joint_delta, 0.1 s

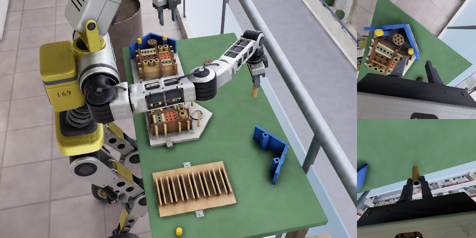R joints 94 7 -96 48 -91 81 -131, 620 -69 114, 20 -2 -98, 13 99 1, 20. L joints 130 73 -121 113 -77 92 -36, 376 343 171, 1 0 -100, 96 28 0, 49. Torso joints 391. Base. Camera 72 -1050 1112, 16 65 -74, 97 -25 -2

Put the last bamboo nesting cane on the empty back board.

R538564503680510549724480 B500500500
